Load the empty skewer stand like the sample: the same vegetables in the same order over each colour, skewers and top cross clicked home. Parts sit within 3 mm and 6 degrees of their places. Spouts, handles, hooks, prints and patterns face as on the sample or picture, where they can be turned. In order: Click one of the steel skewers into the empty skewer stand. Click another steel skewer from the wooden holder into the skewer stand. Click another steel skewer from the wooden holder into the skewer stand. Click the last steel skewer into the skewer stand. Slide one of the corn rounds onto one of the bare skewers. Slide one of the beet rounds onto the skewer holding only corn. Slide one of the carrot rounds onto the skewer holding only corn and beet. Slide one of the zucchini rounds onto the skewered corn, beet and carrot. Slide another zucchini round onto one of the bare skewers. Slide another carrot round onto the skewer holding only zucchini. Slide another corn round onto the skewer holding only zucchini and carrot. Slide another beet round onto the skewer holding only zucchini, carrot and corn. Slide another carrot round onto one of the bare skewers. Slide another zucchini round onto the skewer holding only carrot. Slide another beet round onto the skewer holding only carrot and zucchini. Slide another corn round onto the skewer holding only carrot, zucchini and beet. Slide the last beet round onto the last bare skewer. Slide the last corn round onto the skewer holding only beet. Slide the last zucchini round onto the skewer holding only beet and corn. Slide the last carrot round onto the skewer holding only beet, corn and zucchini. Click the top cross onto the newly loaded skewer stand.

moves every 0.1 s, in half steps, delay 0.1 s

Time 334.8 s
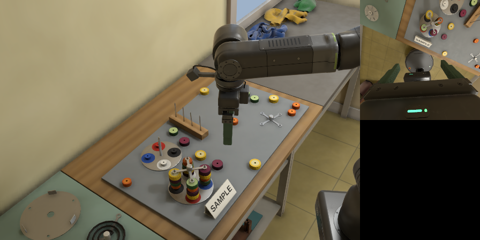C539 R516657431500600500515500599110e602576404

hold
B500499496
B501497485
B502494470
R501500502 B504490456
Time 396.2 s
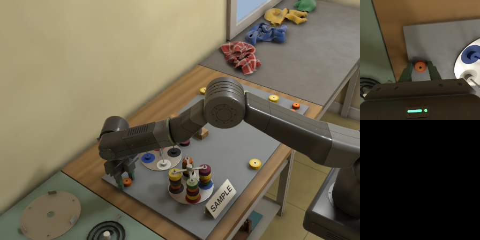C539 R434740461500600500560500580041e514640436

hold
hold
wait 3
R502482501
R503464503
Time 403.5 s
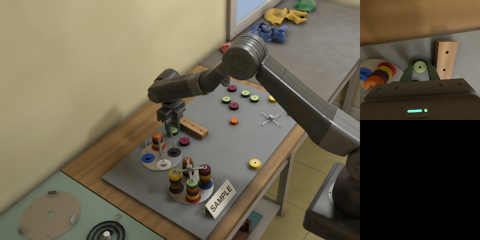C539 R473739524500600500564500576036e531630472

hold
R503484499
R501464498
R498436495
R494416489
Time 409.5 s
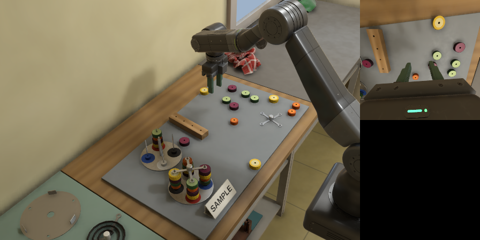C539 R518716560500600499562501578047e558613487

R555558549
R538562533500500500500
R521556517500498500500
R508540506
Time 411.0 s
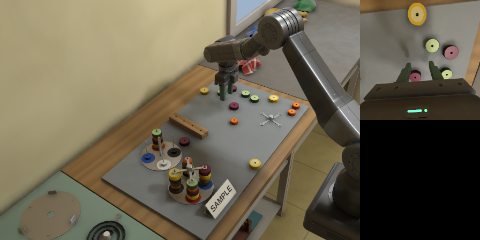C539 R529734570500600500561500579047e560624499

hold
R501486498
R499468497
R496444500
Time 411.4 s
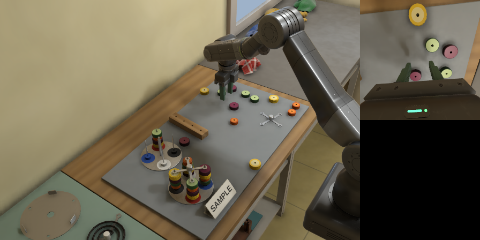C539 R529732570500600500561500579047e560623499

R492426503
R482422512
R472436521
R466466525
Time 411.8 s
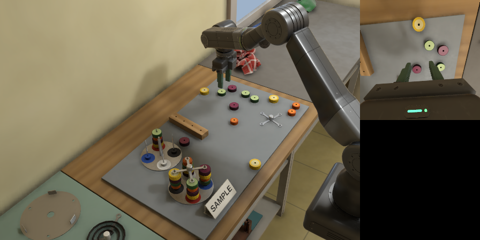C539 R526717572500600500561500579047e562619496

R467492523
R479508513
R492510503
R498506499
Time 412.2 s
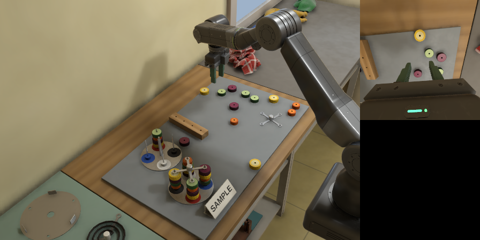C539 R520716577500600500561500579047e559624498

hold
hold
hold
R509494510500494500500
R519494523500488500500
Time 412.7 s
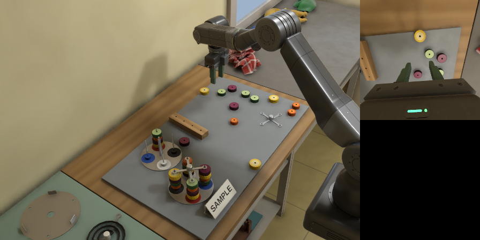C539 R520716577500600500560500580047e558625499

R525528530500484500500
R522564531502480501500
R515574521502478501500
R508562508500480500500
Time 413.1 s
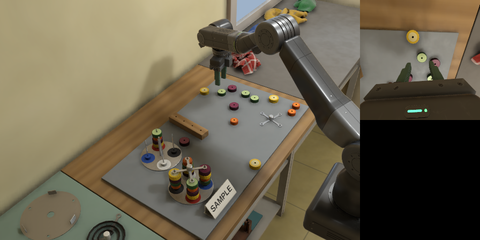C539 R525725584500600500549500587047e559631504

R503542499500482500500
R501526498502486501500
R500510496
hold
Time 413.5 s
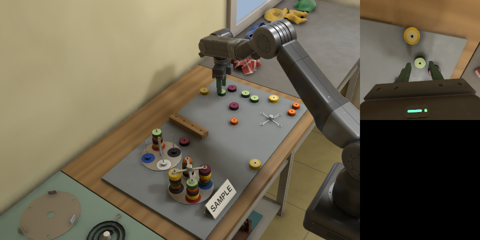C539 R525734584500600500538500592047e558636507

R499496497500500500500
R501498498
R501500498500500500497
R501510498500500500496
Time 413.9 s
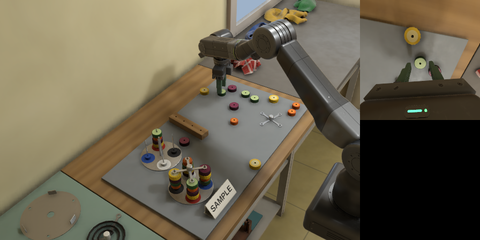C539 R525734584500600500538500593047e558636507

R499520497
R499524497
R499520497
R501510498
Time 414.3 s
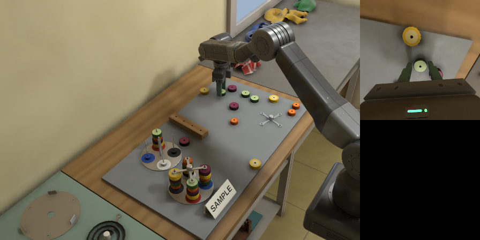C539 R525739584500600500538500593043e558638507

hold
hold
R502498496500500500497
hold
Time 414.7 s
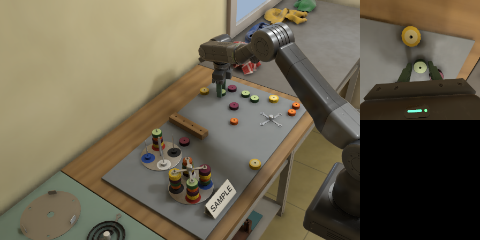C539 R525739584500600500538500593040e557639508

R501498498500500500497
hold
R499498497502500501497
hold
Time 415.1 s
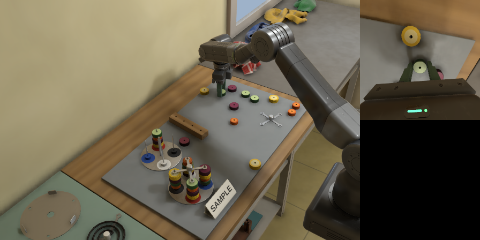C539 R525740584500600500538500593036e557639508

hold
R501498498
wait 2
R500478496500500500497
R497458492500500500496
R483434478500500500508
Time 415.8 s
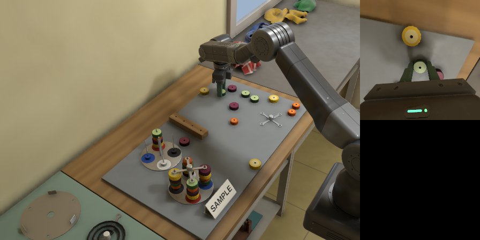C539 R525738584500600500538500593035e558638507

R469420459
R455422440
R447438428
R442452422
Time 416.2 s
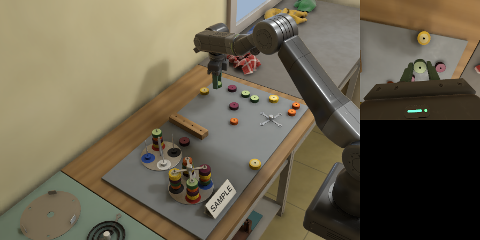C539 R518723576499600500538500593035e557627500

R439462418
R435470417
R436474415
R436480415
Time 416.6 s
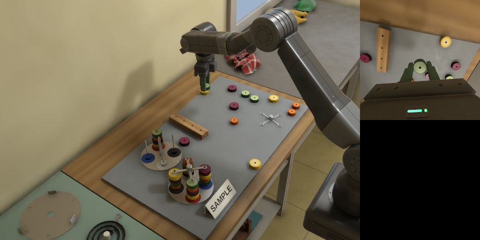C539 R505714559500600500538500592035e552619488

R434484414
R434486414
R435488412
R435492412
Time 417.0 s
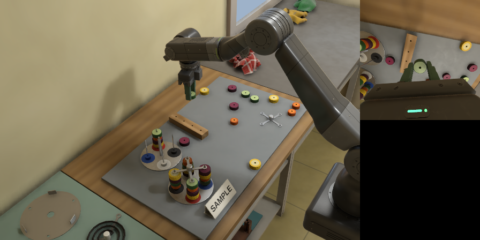C539 R490711540500600500538500592035e547615477

R434494414
R434494414
R434496414
R436498415
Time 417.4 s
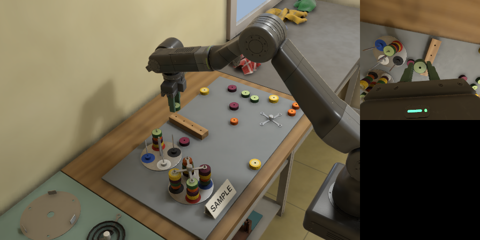C539 R475709521500600500538500592035e541614466

R436500415
R435502417
R438504420
R447506430
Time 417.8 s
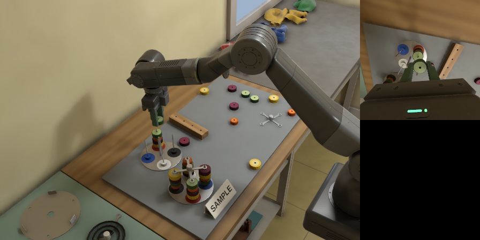C539 R460710503500600500538500592035e534617457

R458510444
R475512466
R490514483
R498508495
